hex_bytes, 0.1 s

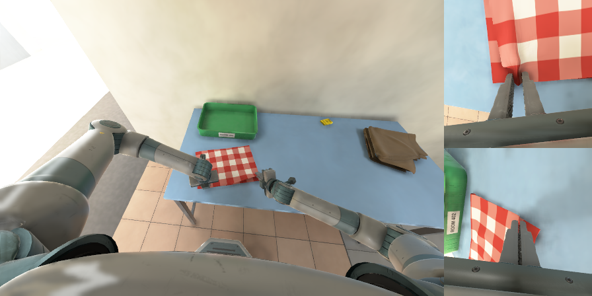R 204 756 395, -16 71 69, 15 71 -69, 2. L -87 764 329, -3 99 17, 98 -1 22, 16. Base. Head 5 52. Camera 780, 0 79 61, 100 0 0

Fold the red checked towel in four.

800800800800800800F877FC7EA8008047FA804D65800800800800800
